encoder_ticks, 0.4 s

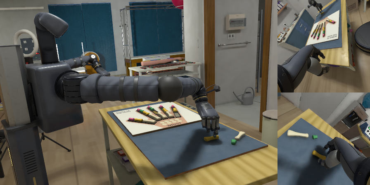R joints 87 52 -97 77 66 -108 136, 546 -466 47, 0 0 -100, -40 -92 0, 19, tips 15 23 124, 15 71 126, 6 43 74, -10 40 66, -21 39 60. L joints 97 70 -91 76 126 -83 -70, 520 410 162, 0 0 -100, -24 97 0, 20, tips 15 -23 125, 15 -71 126, 7 -44 74, -10 -41 66, -21 -39 60. Torso joints 548. Base. Camera -249 -1002 463, 59 77 -23, 78 -62 -8
3040,2643,941,2922,2794,823,3598,19,15,23,124,15,71,126,6,43,74,-10,40,66,-21,39,60,3154,2846,1012,2917,3477,1106,1252,20,15,-23,125,15,-71,126,7,-44,74,-10,-41,66,-21,-39,60,548,0,0,2048

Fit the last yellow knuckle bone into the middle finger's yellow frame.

3050,2640,919,2921,2803,833,3604,19,15,23,124,15,71,125,6,43,75,-10,40,66,-21,39,59,3154,2846,1012,2917,3477,1106,1252,20,15,-22,125,14,-72,126,7,-43,73,-10,-40,65,-21,-39,60,548,0,0,2048
